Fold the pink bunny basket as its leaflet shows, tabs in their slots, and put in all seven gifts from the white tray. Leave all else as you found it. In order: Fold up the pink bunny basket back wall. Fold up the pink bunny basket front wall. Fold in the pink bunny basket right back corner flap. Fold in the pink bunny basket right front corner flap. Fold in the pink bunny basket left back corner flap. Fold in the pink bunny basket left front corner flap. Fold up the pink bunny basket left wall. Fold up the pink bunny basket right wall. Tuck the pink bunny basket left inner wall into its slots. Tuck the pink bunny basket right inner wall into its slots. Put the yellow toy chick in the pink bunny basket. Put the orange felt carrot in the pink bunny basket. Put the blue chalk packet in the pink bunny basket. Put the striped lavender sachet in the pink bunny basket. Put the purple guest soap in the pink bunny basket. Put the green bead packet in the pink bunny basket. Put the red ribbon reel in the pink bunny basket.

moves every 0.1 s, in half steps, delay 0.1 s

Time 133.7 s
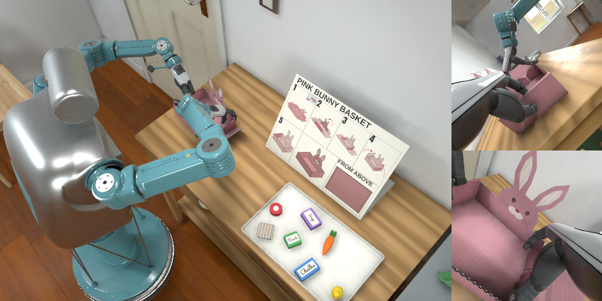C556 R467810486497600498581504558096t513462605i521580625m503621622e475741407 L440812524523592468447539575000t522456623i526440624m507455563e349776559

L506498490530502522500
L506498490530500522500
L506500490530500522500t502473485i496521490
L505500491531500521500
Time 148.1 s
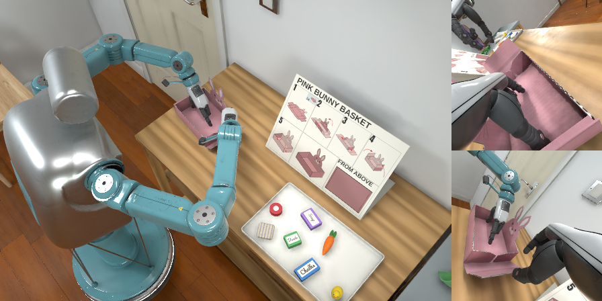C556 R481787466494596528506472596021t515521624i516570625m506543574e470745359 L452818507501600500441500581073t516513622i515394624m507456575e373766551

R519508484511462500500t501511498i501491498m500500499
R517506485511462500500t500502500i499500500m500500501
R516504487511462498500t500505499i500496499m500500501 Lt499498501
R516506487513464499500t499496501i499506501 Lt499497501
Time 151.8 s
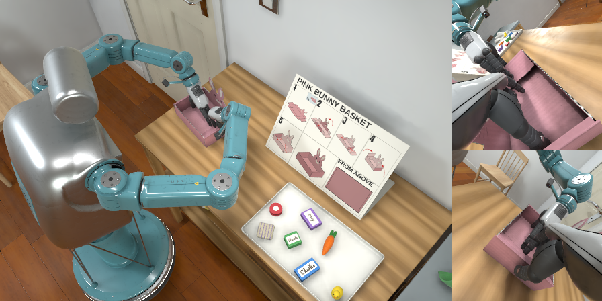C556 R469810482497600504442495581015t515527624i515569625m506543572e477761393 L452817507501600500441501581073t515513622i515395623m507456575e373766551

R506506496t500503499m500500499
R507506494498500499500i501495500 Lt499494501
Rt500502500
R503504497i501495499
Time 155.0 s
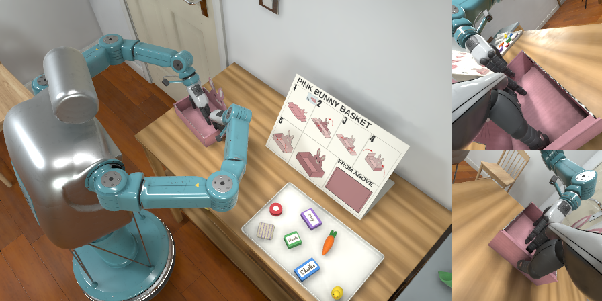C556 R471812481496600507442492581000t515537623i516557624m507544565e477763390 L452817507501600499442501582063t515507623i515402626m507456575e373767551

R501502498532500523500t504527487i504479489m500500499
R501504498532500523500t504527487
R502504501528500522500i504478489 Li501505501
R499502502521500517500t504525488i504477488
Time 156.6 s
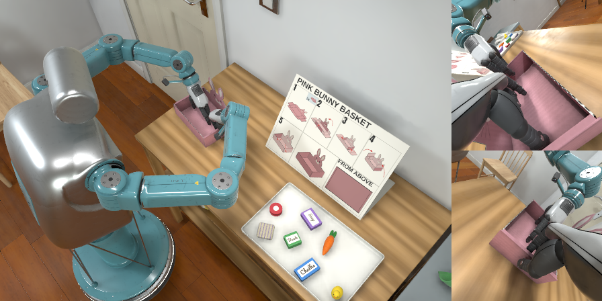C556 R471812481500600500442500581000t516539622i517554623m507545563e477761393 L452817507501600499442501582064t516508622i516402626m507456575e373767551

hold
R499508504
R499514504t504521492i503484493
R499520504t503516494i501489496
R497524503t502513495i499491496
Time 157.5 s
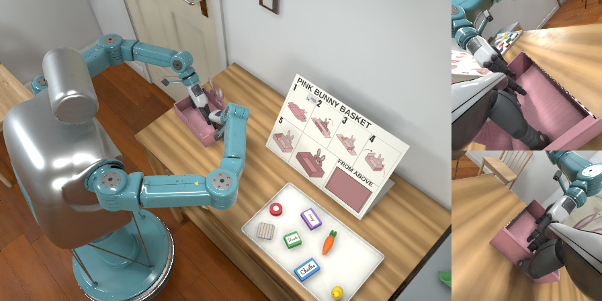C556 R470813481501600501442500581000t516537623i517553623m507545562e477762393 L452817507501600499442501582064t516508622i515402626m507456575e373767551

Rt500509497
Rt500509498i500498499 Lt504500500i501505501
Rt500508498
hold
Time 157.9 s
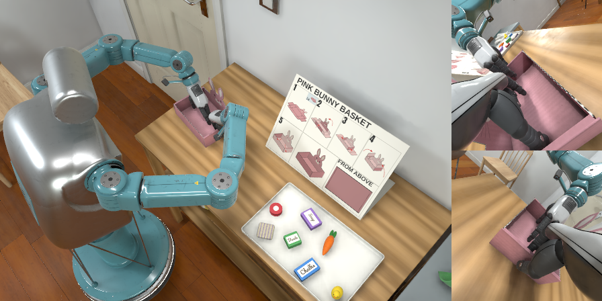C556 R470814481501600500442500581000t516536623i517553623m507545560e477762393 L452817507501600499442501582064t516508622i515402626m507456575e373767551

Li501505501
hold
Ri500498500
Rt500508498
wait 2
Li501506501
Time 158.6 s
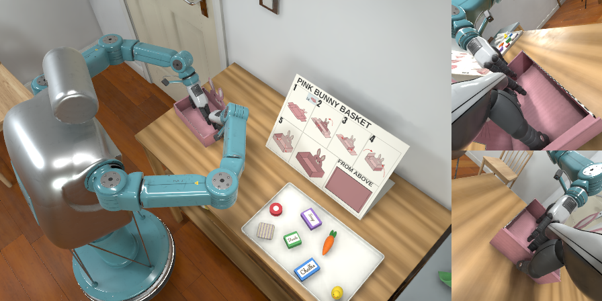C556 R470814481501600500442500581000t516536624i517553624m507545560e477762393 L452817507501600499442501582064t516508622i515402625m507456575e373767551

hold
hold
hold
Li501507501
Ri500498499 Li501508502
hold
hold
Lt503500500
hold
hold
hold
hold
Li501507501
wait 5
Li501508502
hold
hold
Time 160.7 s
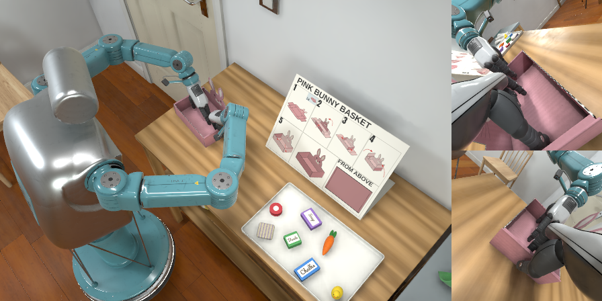C556 R470814481501600500442500581000t516536624i517553623m507545560e477762393 L452817507501600499442502581064t516508622i516402626m507456575e373767551

hold
hold
Li501507501
hold
Li501506501
hold
hold
hold
Li501507501
hold
hold
hold
Li501508502
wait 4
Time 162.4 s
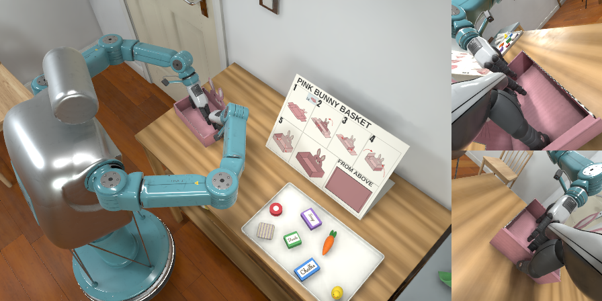C556 R470814481501600500442500581000t516536624i517554624m507545560e477762393 L452817507502600499442502581064t516508622i516402626m507456575e373767551

hold
hold
hold
hold
hold
hold
Ri500499500 Li501507501
hold
hold
Ri500498499
hold
Li501508502
hold
hold
hold
hold
Li501507501
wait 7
Li501508502
hold
hold
hold
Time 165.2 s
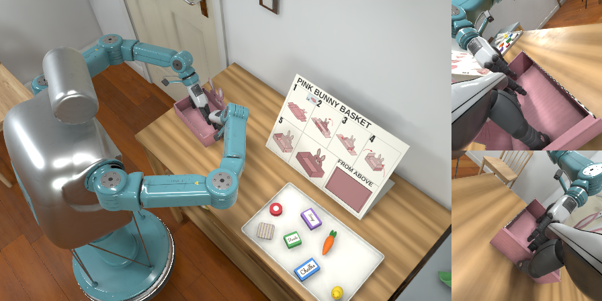C556 R470814481501600500442500581000t516536624i517553623m507545560e477762393 L452817507502600499442502581064t517508622i515402626m507456575e373767551

Li501507501
hold
Li501506501
hold
hold
hold
hold
hold
hold
Li501507501
hold
hold
hold
Li501508502
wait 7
Li501507501
hold
hold
hold
hold
Li501508502
hold
hold
hold
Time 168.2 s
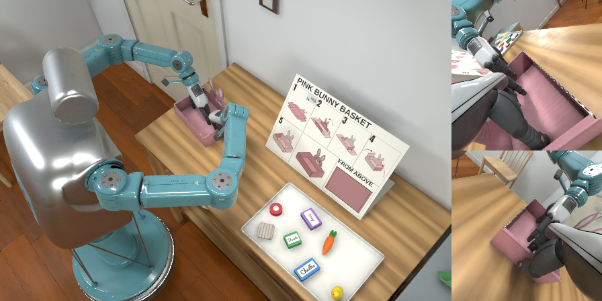C556 R470814481501600500442500581000t516536624i517553623m507545560e477762393 L452817507502600499442502581064t517508622i515402626m507456575e373767551

hold
Li501507501
hold
Li501506501
hold
hold
Li501507501
hold
hold
hold
Li501508502
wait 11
Ri500499500
Li501507501
hold
hold
Ri500498499
Li501508502
hold
hold
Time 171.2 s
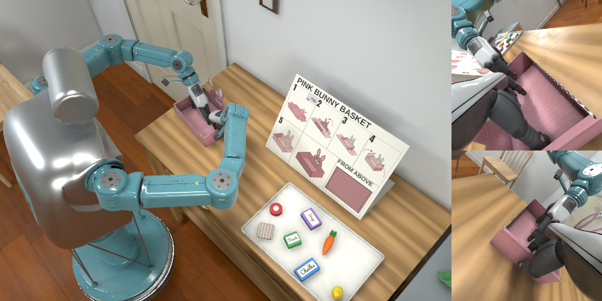C556 R470814481501600500442500581000t516536624i517553624m507545560e477762393 L452817507501600499442502581064t517508622i516402626m507456575e373767551

hold
hold
Li501507501
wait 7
Li501508502
hold
hold
hold
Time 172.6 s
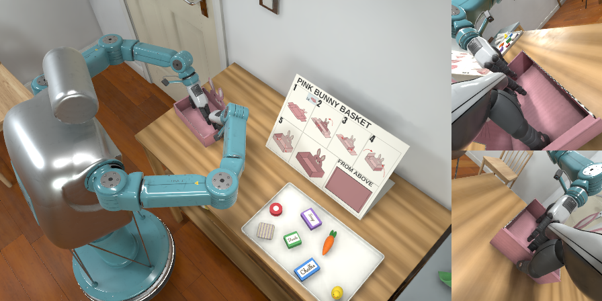C556 R470814481501600500442500581000t516536624i517553624m507545560e477762393 L452817507502600499442502581064t517508622i515402626m507456575e373767551

Li501507501
hold
Li501506501
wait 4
R499514502t500507498i500499500m500500502 L497510503503500503500
R499506502500500500500t500503499m500500501 L497492503
R499502502t500499500i500501500 L499458502
R500498500t500499500e500490500 L499424502502500501500t498503501
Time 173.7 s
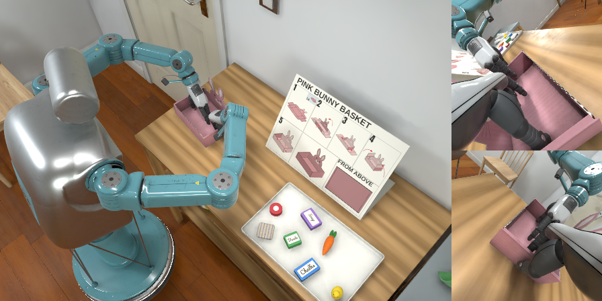C556 R470814481501600500442501581000t516535624i517554624m507546560e477762393 L452816507500600500442501581062t519508622i516407627m507456575e372766551

R500486500t500498500i500502500 L497408501t496504501i499491498
R502474501t500498500i500503500 L492412505500498500500i499487497e495450509
R500456500t500495500i499505500m500500501 L467434524499490502500e463460524
R500438500t500490500i499513501m500497504 L437458546499482502500i500494498e429476539
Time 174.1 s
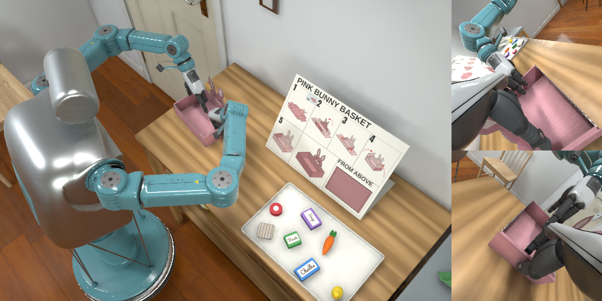C556 R470810481501600500442500581003t515533624i517556624m507545561e478759393 L450797508501600500441500581070t515512623i516398625m507456575e372757553

R499428502t500485500i499518501m500499505 L418474561499478502500e403486544
R499434502t500482500i499521501m500499508 L413484563499478502500e397490539
R502460501t500481500i500520501m499500509 L416488562499476502500
R500488500t500481500i500519500m499500506 L413490563499476502500
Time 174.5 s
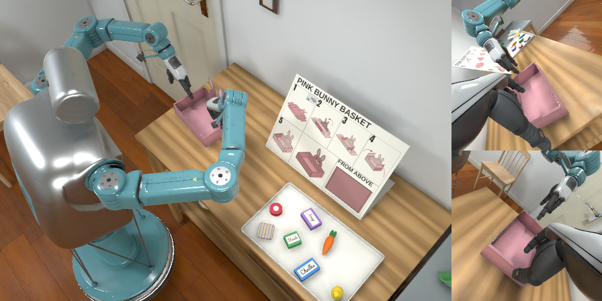C556 R470795481501600501442500581029t515516624i515577625m507544568e478753393 L433792521500600500429500570072t515512623i516394623m507456575e354753561

Rt500483500i500519500m500500504 L413488563499476502500
Rt500485500i500515500m500500502 L413488563501476503500
R500502500t500486499i500512499 L413488563501476503500
Ri500506498 L419488559499478502500
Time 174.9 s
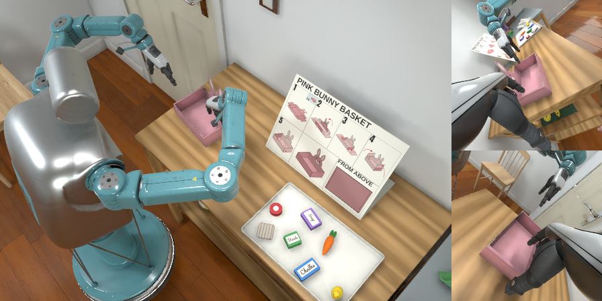C556 R470795481501600500442500581063t515494624i515601625m506543574e478752393 L415789534500600501417500556072t515512623i516394623m507456575e331753565

L449492536
L482498512499496502500
Ri500501500
L502502501
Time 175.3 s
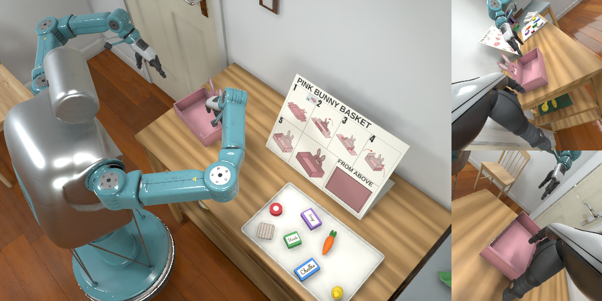C556 R470795481501600500442500581071t515488623i515605624m506543574e478752393 L406787540499600500413500549072t515512623i516394623m507456575e317752563

hold
hold
R500500500
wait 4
Ri501500500m500500507
Ri503500500m499508527
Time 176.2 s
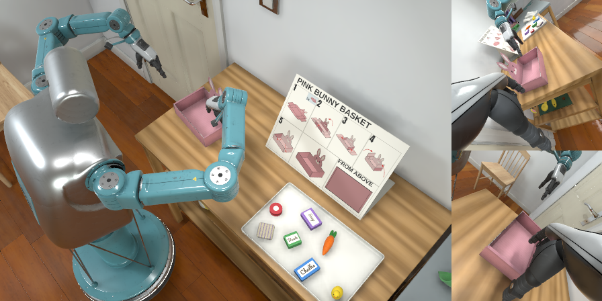C556 R470795481501600500442500581071t515488623i515606624m506543574e478752393 L406787541499600500413499549072t515512623i516394623m507456575e317752563

Ri505500500m498534546
Ri505502500m498556542
Rm499550523
Rm500532505
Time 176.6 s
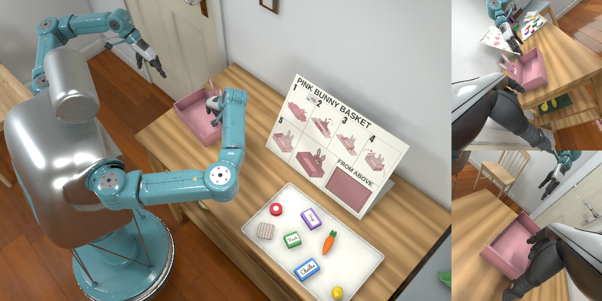C556 R470795481501600500442500581084t515488623i520602625m504572620e478752393 L406787541499600500413499549072t515512623i516394623m507456575e317752563

Rm500514499
hold
hold
hold
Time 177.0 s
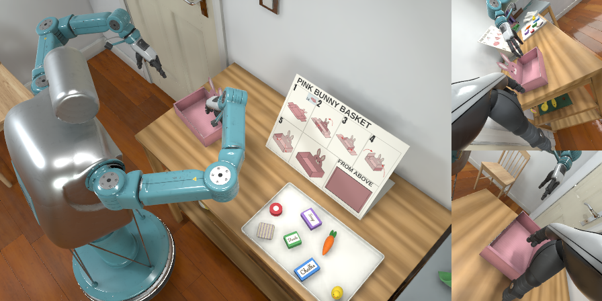C556 R470795481501600500442500581096t515488623i521605625m504605625e478752393 L406787541499600500413499549072t515512623i516394623m507456575e317752563

hold
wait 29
R522498459501520503500t500509501i500496501m500495500
R545496419501542503500t500514502i500490501m500489501
R557496393501554503500t500515501i500489500m500487500
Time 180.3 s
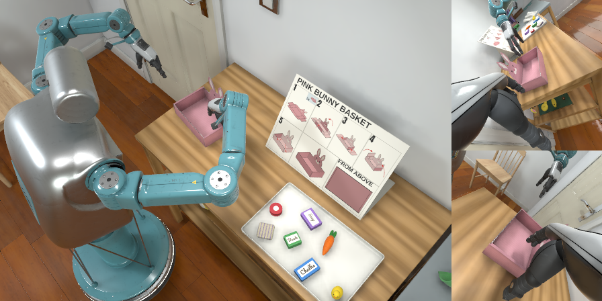C556 R473795476500600500450500587094t515493624i521601626m504603625e478752389 L406788541499600500413499549072t515512623i516394623m507456575e317752563

R557496391502556501500t500512500i500492499m500488500e471492375
R560498390500556500500t500511500i500492499m500488500e462490382
R561496388500556500500t500512500i500488500m500488500e455494390
R561496388499556502500t500511500i500488500m500488500e450500401 Le498492499
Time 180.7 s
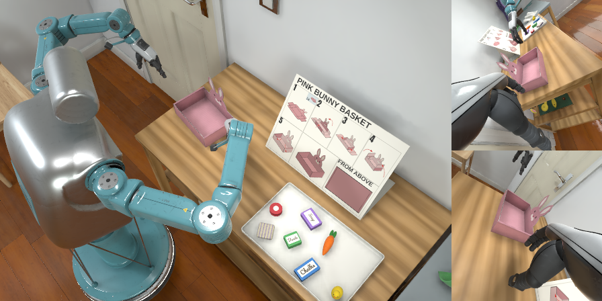C556 R485794453500600501489499599064t515509625i521589625m504587625e472751363 L406787541499600500413499549072t515512623i516394623m507456575e317752563

R560498390499558502500t500504500i500489500m500495500e446502412
R560496390500558500500t500502500i500495500m500495500
R560498390498556499500t500502500i500496500m500496500
R560498390498556499500i500499500m500498500
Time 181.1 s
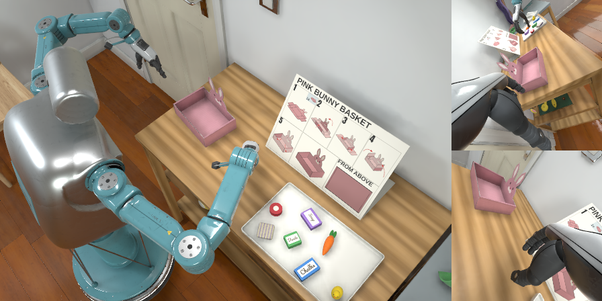C556 R498793429500600502531498595047t515516625i521577625m504578625e461752343 L406787540499600500413499549072t515512623i516394623m507456575e317751563

R561498388498556499500t500501500i500499500m500498500
R561498388500556500500t500502500i500498500
R560500390500558500500t500506499i500495499m500497499
R560502390498558499500t500501500i501500500m500500501
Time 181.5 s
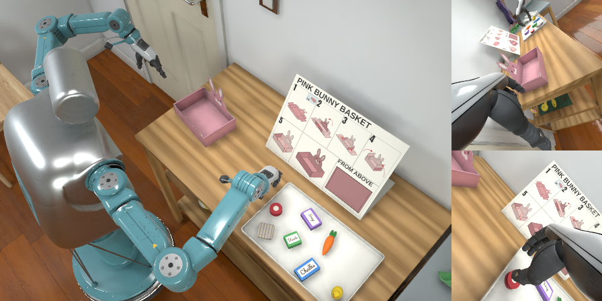C556 R511793405500600502567498574042t515518625i521575625m504575625e450752333 L406787541499600500413499549072t515512623i516394623m507456575e317751563

R560504390498556499500i500501500m500501500
R560504390498556499500e482504485
R560506390498556499500i500501500e488506491
R560504390498558499500e497504497
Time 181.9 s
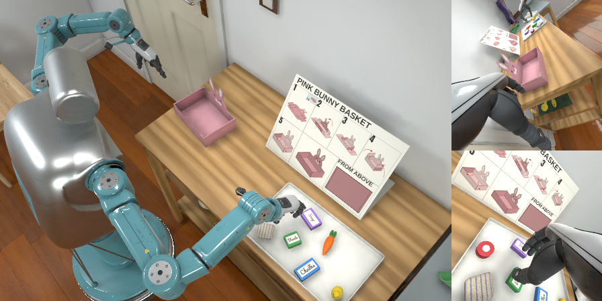C556 R523794382501600501591499540041t515519625i521575625m504576625e444752328 L406787541499600500413499549072t515512623i516394623m507456575e317751563

R560506390498558499500e504502501
R562506391498556499500
R562506391498556499500
R560506390498558499500
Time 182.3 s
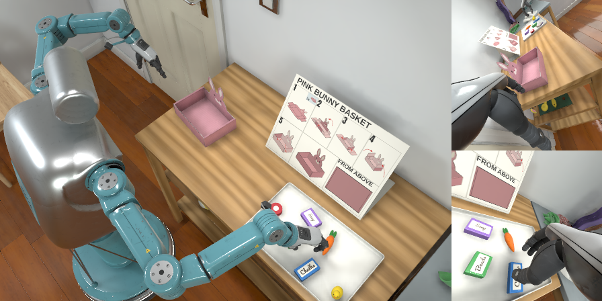C556 R536795358501600500600499499042t515519625i521575625m504576625e444753329 L406787541499600500413499549072t515512623i516394623m507456575e317751563

R562504391499558497500
R562506391499556497500
R558506400498552499500
R537504439498534499500
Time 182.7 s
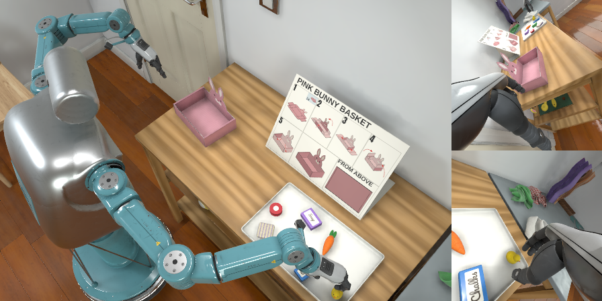C556 R548796334501600500591499459042t515519625i521575625m504576625e452752334 L406787541499600500413499549072t515512623i516394623m507456575e317751563

R514500480
hold
hold
hold
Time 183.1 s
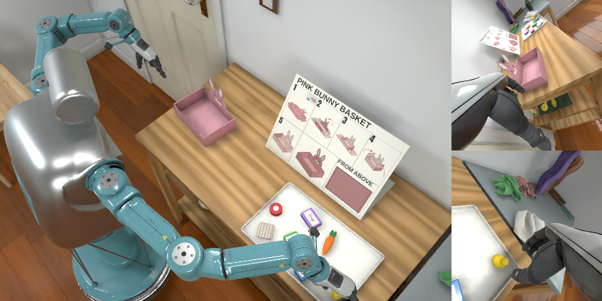C556 R552796329501600500586499450042t515519625i521575625m504576625e457752339 L406787541499600500413499549072t515512623i516394623m507456575e317751563

hold
hold
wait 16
R510530519500488500500t500501500i500499500m500499500
R520558536500478500500
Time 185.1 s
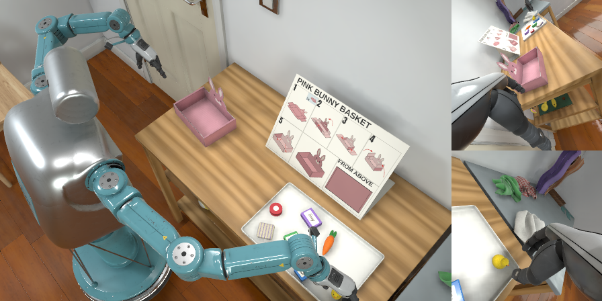C556 R552797329501600499587498451042t515519625i521575625m504576625e457752339 L406787541499600500413499549072t515512623i516394623m507456575e317751563

R517564528500482500500
R508550512500492500500
R501534503
R499522502
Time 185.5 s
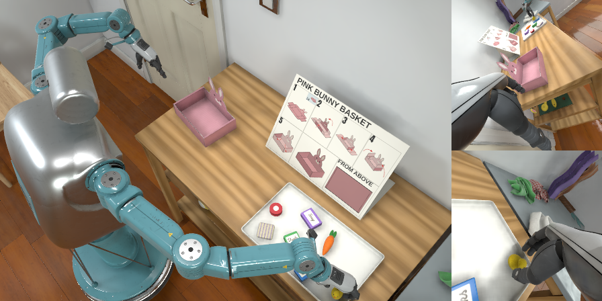C556 R555809334501600499592499460040t515520625i521574625m504575625e459755342 L406787540499600500413499549072t515512623i516394623m507456575e317751563

R499512502
R498508499
R497506501
R497508501
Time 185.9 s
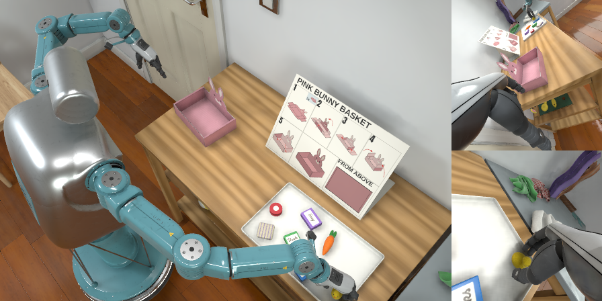C556 R554811334501600499592499460040t515520625i521574625m504575625e459755342 L406787541499600500413499549072t515512623i516394623m507456575e317751563

R498512499
R500514500
R500510500
hold
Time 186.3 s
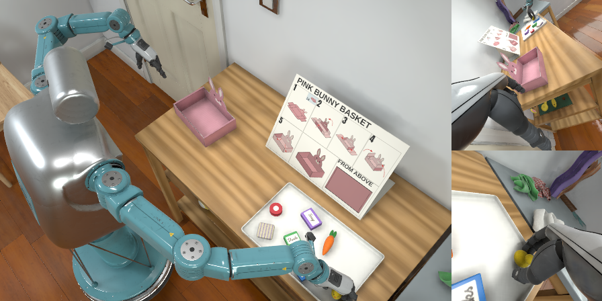C556 R554813335501600499592499460040t515520625i521575625m504575625e459756341 L406787541499600500413499549072t515512623i516394623m507456575e317751563

hold
hold
hold
hold
Rt500505500i500501500m500496500
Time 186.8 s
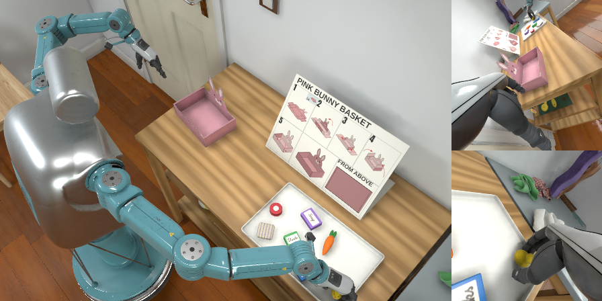C556 R554814335501600499592498460040t515520625i521575625m504575625e459756341 L406787541499600500413499549072t515512623i516394623m507456575e317751563

hold
Rt500505500m500495500
Rt500505500m500495500
Rt500505500m500496500
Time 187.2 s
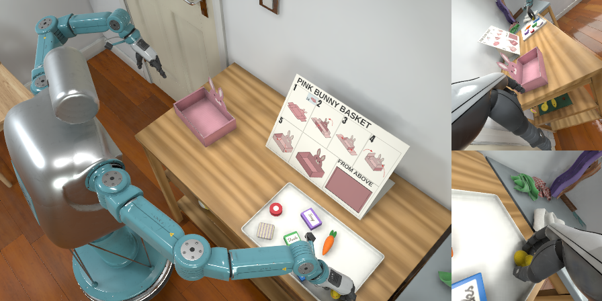C556 R554814335501600499592499460034t516524625i521576625m504571625e459756341 L406787541499600500413499549072t515512623i516394623m507456575e317751563

Rt500504500m500495500
Rt500505500m500495500
Rt500502499i500499500m500500499
Rt500507498i500496500m500499499
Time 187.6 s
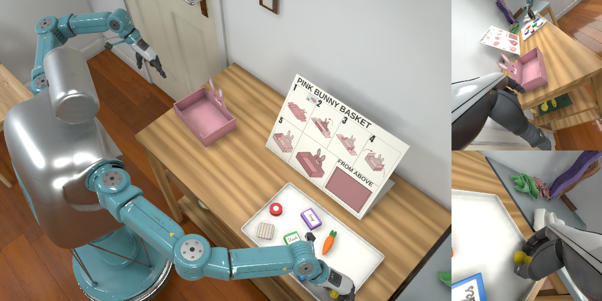C556 R554814335501600499592499460028t516528625i521576625m504567626e459756342 L406787541499600500413499549072t515512623i516394623m507456575e317751563

Rt500511496i499492499m500497498
Rt500511497m500495499
Rt500510497i500494499m500494498
Rt499506499i500497500
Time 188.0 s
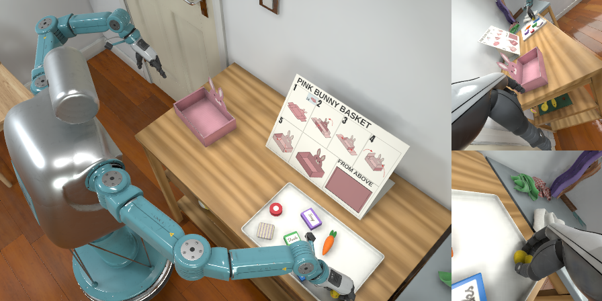C556 R554814335501600499592499460024t516531624i521572625m504568625e459756342 L406787541499600500413499549072t515512623i516394623m507456575e317751563

Rt499505499m501495499
hold
Rt500507498i500496499
hold
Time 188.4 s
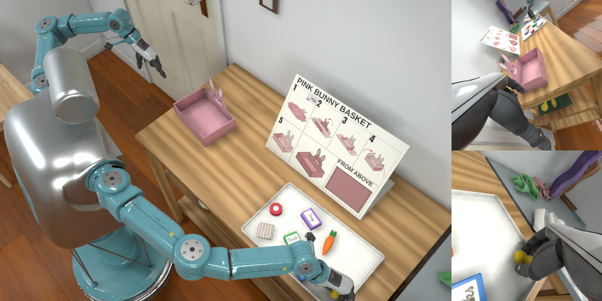C556 R554814335501600499592499460024t516530624i521572625m504567625e459756342 L406787541499600500413499549072t515512623i516394623m507456575e317751563

hold
R500492500
R500478500
R499450502
